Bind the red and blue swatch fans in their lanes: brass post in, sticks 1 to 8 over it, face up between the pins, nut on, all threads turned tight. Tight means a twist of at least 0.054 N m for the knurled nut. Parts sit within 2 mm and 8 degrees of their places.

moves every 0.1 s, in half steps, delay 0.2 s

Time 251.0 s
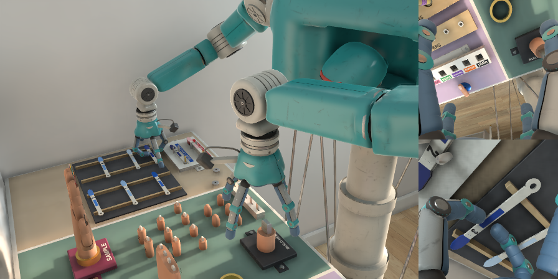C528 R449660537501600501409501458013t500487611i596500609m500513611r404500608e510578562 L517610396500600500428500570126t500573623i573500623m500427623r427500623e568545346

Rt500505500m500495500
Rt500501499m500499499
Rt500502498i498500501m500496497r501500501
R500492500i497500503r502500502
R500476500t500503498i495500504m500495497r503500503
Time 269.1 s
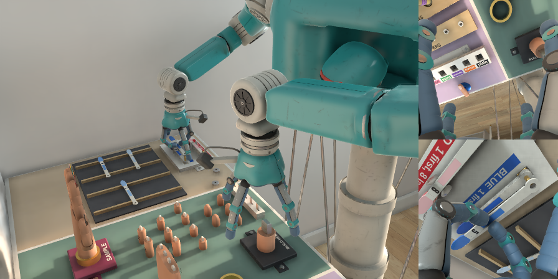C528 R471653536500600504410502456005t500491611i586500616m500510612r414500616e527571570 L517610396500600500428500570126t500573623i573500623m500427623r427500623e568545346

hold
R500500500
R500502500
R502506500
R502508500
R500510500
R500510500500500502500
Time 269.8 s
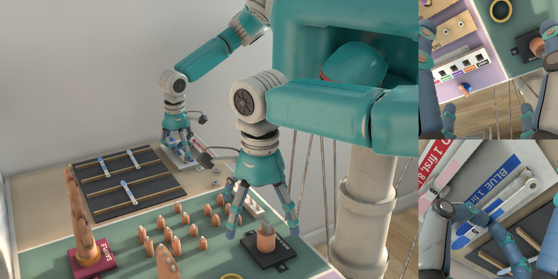C528 R471654536500600504410502456005t500491611i586500616m500510612r414500616e527572569 L517610396500600500428500570126t500573623i573500623m500427623r427500623e568545346

R500508500
R500504500
R500502500
hold
hold
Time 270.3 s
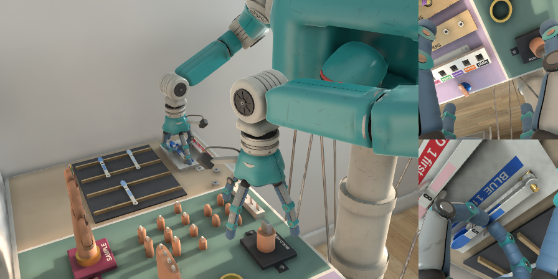C528 R471657536499600504410501456005t500491611i586500616m500510612r414500616e527573569 L517610396500600500428500570126t500573623i573500623m500427623r427500623e568545346

hold
R502500502502500500500
R502504502504500501500
hold
R500500500
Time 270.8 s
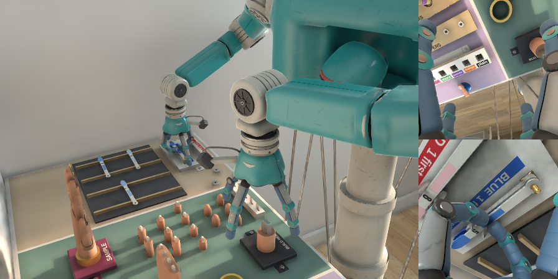C528 R471658536499600505410501456005t500491611i586500616m500510612r414500616e527573569 L517610396500600500428500570126t500573623i573500623m500427623r427500623e568545346

R500498500
hold
Rt500502499m500497498
Rt500501499m500499499
Rt500499500m500501500
Rt500498500m500502500
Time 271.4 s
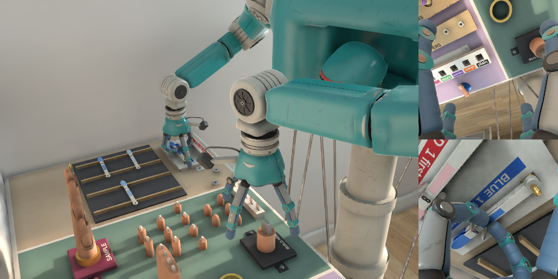C528 R471658536499600505410502456005t500491611i586500616m500510612r414500616e527574568 L517610396500600500428500570126t500573623i573500623m500427623r427500623e568545346

Rt500496500m500504500
Rt500496500i504500497r496500497
Ri506500496r493500495
Ri507500496m500501500r492500494
R500494500i505500497r493500495
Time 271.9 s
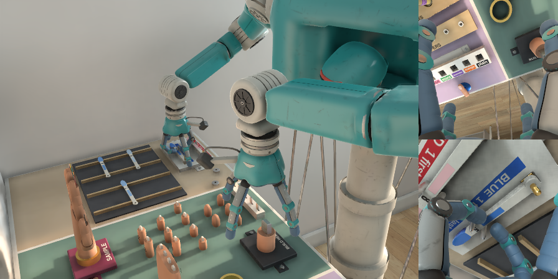C528 R471658536499600505410502456012t500487611i587500615m500513611r413500615e527574568 L517610396500600500428500570126t500573623i573500623m500427623r427500623e568545346

R498480500i505500496
R490464498
R461466490498500500500r499500499
R432478482498502500500
R413488476498502500500
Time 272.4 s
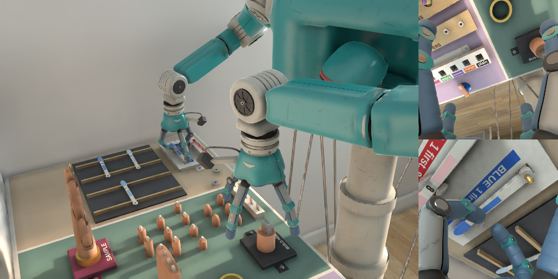C528 R469653536499600505410502456013t500487611i595500609m500513612r404500609e526572569 L517610396500600500428500570126t500573623i573500623m500427623r427500623e568545346

R407494473
R404496472498500500500r498500498
R404498472496500499500
R402498472
R405498475498500500500
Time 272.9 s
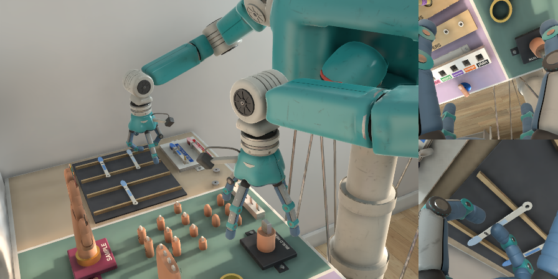C528 R444651529500600503410501457013t500487611i596500609m500513612r405500610e507576562 L517610396500600500428500570126t500573623i573500623m500427623r427500623e568545346

R413496476498502500500
R421498478
R438508483
R456520487500500500500
R477526493
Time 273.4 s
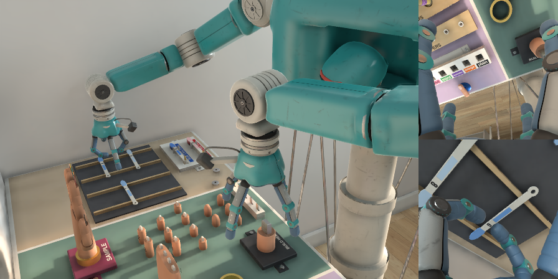C528 R420652522501600501409501458013t500487611i596500609m500513612r405500610e487580547 L517610396500600500428500570126t500573623i573500623m500427623r427500623e568545346

R492524498
R500514500
hold
hold
R502504500498500500500
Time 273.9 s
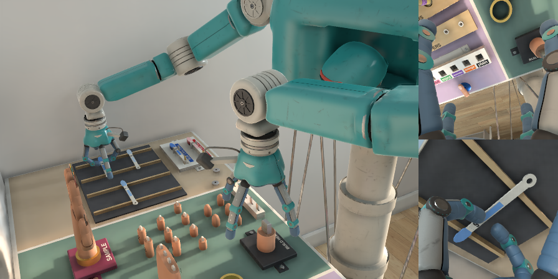C528 R415658521501600502409501458013t500487611i596500609m500513612r405500610e481583539 L517610396500600500428500570126t500573623i573500623m500427623r427500623e568545346

R502512502
R502512500
R502508500
hold
R500500500
R500498500
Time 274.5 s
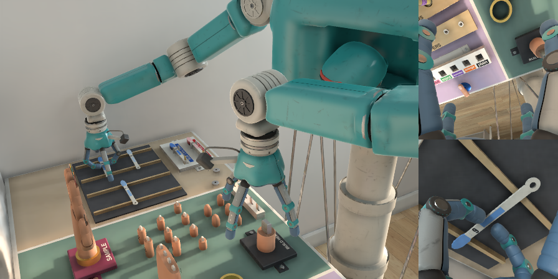C528 R416660521501600501409501458013t500487611i596500609m500513612r405500610e482584538 L517610396501600500428500570126t500573623i573500623m500427623r427500623e568545346

hold
hold
Rt500505500m500495500
hold
Rt500505500m500494500
Rt500505500m500494499
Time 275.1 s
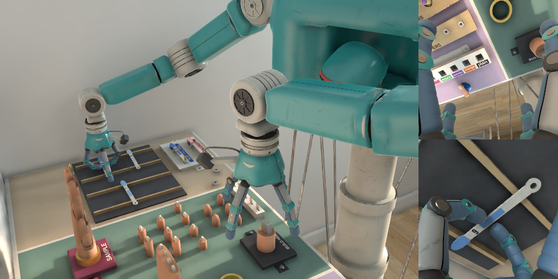C528 R416660521501600501409501458007t500490611i596500609m500511612r405500610e481584538 L517610396500600500428500570126t500573623i573500623m500427623r427500623e568545346

Rt500501499m500498498r499500499
Rt500502497i497500502m500496496r501500500
R502492500t500502497i495500504r502500501
R502476500t500503498m500495497r502500502
R509458504i497500503
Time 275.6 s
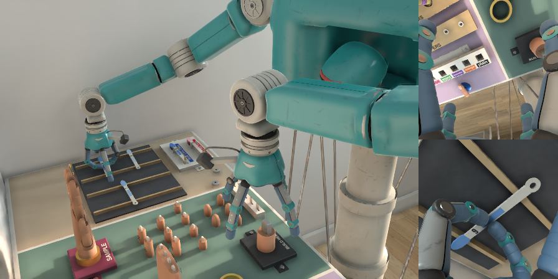C528 R416660521501600501409501458005t500491611i594500610m500509611r408500612e482584539 L517610396501600500428500570126t500573623i573500623m500427623r427500623e568545346

R523446509500498500500i497500503
R548454516i495500503
R581476522502500500500i497500502r501500500
R602492529502500500500
R608498530i499500501
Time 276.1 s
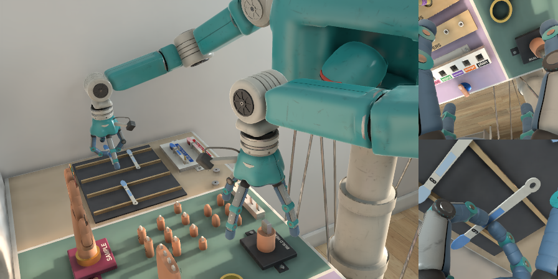C528 R423650523501600501410501457005t500491612i588500615m500509612r409500613e486579547 L517610396501600500428500570126t500573623i573500623m500427623r427500623e568545346

R608498530502498500500r503500502
R608498530
R604498529
R595500527502500500500
R579502524
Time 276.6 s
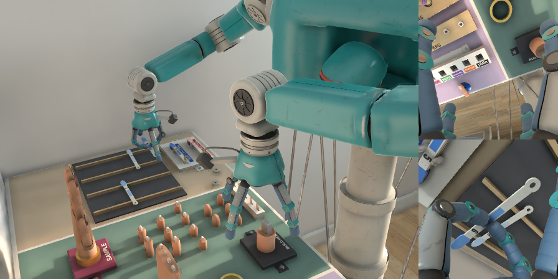C528 R453650531500600503410502457005t500491612i587500616m500509612r412500615e509574564 L517610396501600500428500570126t500573623i573500623m500427623r427500623e568545346

R564504517e560494514
R547508511500500500500e544500507
R523514507
R509514504
R502508502
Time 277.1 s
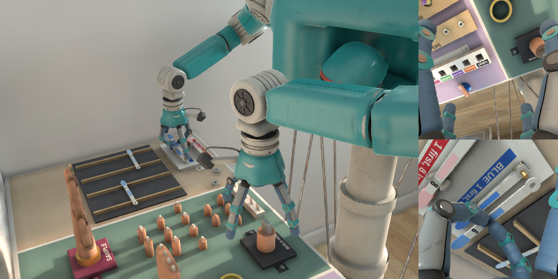C528 R470652536500600504410501457005t500491612i587500616m500509612r413500616e526571570 L517610396500600500428500570126t500573623i573500623m500427623r427500623e568545346

hold
hold
R500500500
R500502500
R500504500
R502506500
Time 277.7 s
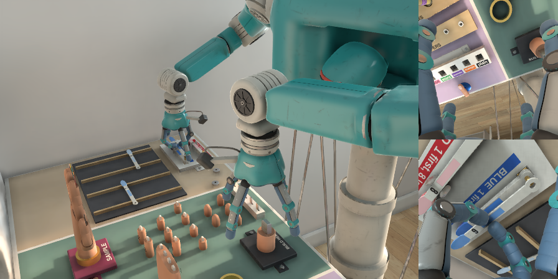C528 R471654536500600504410502457005t500491612i587500616m500509612r413500616e527571570 L517610396500600500428500570126t500573623i573500623m500427623r427500623e568545346

R502508500
R500508500
R500508500
R500508500t500504497m500496498
R500506500
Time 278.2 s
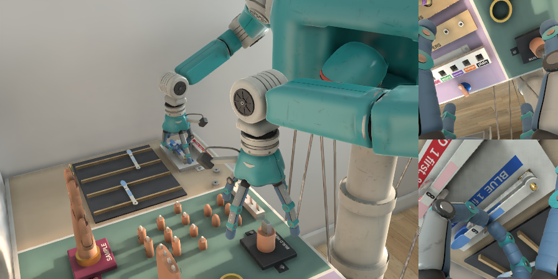C528 R471656536500600504410502457005t500491612i587500616m500509612r413500616e527573569 L517610396500600500428500570126t500573623i573500623m500427623r427500623e568545346

hold
R502500500
hold
hold
R500498502
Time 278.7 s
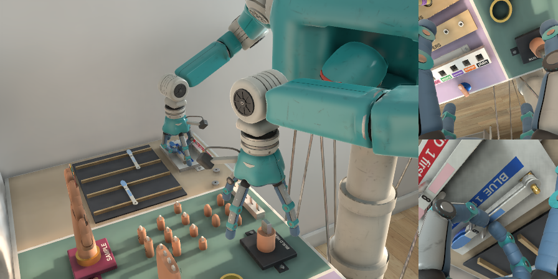C528 R471658536500600504410502457005t500492611i587500616m500510613r413500616e527574568 L517610396500600500428500570126t500573623i573500623m500427623r427500623e568545346

hold
hold
hold
Rt500502499
Rt500501499m500499499
Rt500499500m500501500
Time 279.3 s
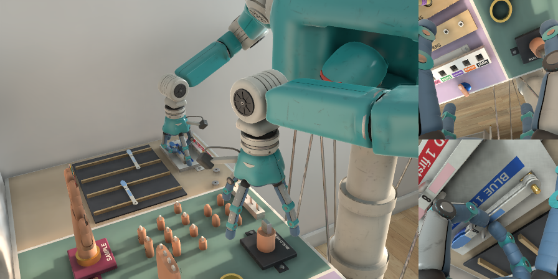C528 R471658536500600504410502457005t500492611i587500616m500510613r413500616e527574568 L517610396500600500428500570126t500573623i573500623m500427623r427500623e568545346

Rt500498500m500503500
Rt500496500m500504500
Rt500496500i504500497r496500497
Ri507500495m500502499r494500495
Ri508500494r493500494
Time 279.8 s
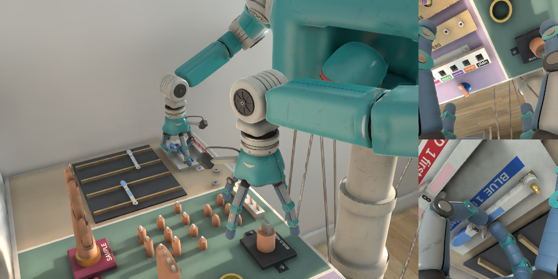C528 R471658536500600504410502457010t500489611i587500616m500512612r413500616e527574568 L517610396500600500428500570126t500573623i573500623m500427623r427500623e568545346

R500494500i506500495r494500496
R499480496r496500497
R494466489i502500498
R479468463i503500497r499500499
R462480437498498500500
